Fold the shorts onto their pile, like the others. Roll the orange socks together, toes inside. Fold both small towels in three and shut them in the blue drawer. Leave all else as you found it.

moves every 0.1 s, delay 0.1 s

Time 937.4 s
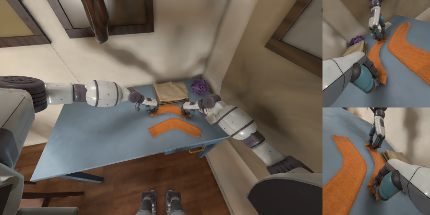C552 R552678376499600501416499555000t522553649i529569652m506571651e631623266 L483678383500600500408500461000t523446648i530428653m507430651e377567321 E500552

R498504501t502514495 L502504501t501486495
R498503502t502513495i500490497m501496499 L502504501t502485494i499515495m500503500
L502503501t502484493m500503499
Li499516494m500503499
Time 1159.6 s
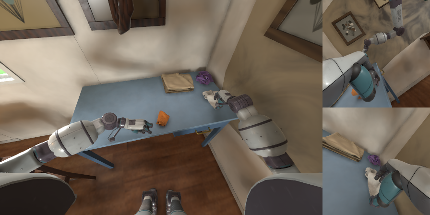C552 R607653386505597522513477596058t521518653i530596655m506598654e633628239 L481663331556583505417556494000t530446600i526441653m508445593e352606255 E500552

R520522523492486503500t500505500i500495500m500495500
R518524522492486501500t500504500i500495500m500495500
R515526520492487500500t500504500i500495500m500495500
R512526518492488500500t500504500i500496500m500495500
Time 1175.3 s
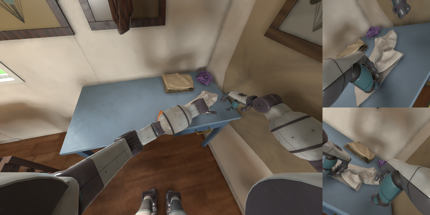C552 R617647376496598520479480596049t521523653i530593655m505593654e656602231 L568677379500600501481501402008t521456653i530427655m505428655e460634299 E500552

L501502484499504500500m501499500
L501502483499504500500
L502502483499505501500
L502501483499505501500i499501500
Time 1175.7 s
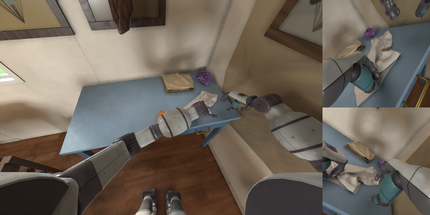C552 R617647376496598520479480596049t521523653i530593655m505593654e656602231 L569677373501600500476501403009t521456653i530427655m506427654e458636297 E500552

L501502485499504500500
L500502486499503500500
L500502489499503500500
L501502492
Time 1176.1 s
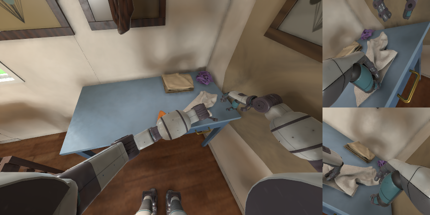C552 R617647376496598520479480596049t521523653i530593655m505593654e656602231 L569677367500600500471500404009t521457653i529427655m506427654e456637295 E500552

Li501501499
hold
Lm499500500
Li500501500
L500501499t500502500i500499500m499499500
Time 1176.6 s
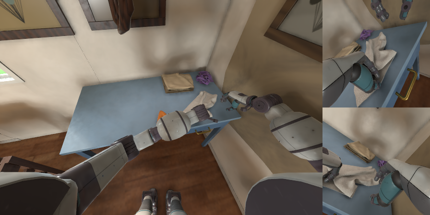C552 R617647376496598520479480596049t521523653i530593655m505593654e656602231 L569677366500600500470500405009t521457653i530428654m505428654e456638295 E500552

L498496500
L496489500500499500500t500503500i500498500m500498500
L493481500500497500500t500504500i500497500m501496500
L491477500500496500500t500502500m501498500
L486481501500494501500t500503500i500495500m500496500
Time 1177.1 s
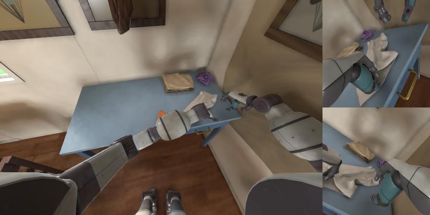C552 R617647376496598520479480596049t521523653i530593655m505593654e656602231 L568673365500600500471500404013t521459653i530426654m505425654e455638295 E500552

L483487502500491501500t500501500i500497500m500498500
L481493502500489501500t500504500i500495500m500495500e494502498
L480495502500489500500t500502500i500499500m500498500
L477496503500488500500t500505500i500496500m500496500
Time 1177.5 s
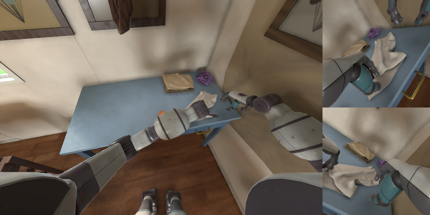C552 R617647376496598520479480596049t521523653i530593655m505593654e656602231 L563668366500600500480500402019t521461653i530422654m506422654e453638295 E500552

L475497503500488500500t500502500i500499500m500499500
L475498504500489501500t501505500i500495500m500496500
L476499504500490501500t501501500i500498500m500498500
L481499504500492501500t500504500i500495500m500495500
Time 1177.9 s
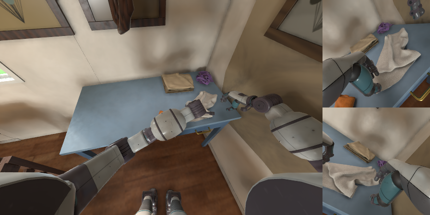C552 R617647376495598520479479596049t521523653i530593655m505593654e656602231 L552666367500600500498500400027t521466653i530419654m506418654e450640292 E500552

L485501502500494501500t500505500i500495500m500495500e493500499
L492501501
hold
hold
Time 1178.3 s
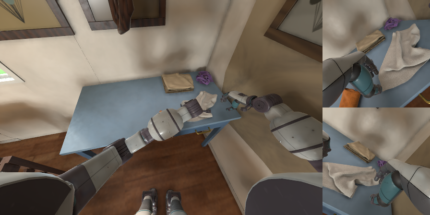C552 R617647376496598520479479596049t521523653i530593655m505593654e656602231 L545666369500600500507500400038t521471653i530413654m506413654e447640291 E500552

hold
hold
L501501499499503500500
L501503499499507500500t500501500m500499500
L501505498499512500500
